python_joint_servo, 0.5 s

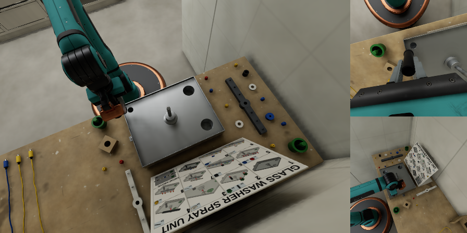R joints -11 -25 120 0 85 4, 393 60 151, 0 -1 -100, -11 99 -1, 27. Camera 725 220 712, -36 6 -93, 29 95 -6
arm.servo_j([-0.184, -0.442, 2.099, -0.007, 1.483, 0.077])
arm.gripper.move(0.027)

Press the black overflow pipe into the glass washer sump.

arm.servo_j([-0.247, -0.465, 2.129, 0.002, 1.478, 0.139])
arm.gripper.move(0.017)
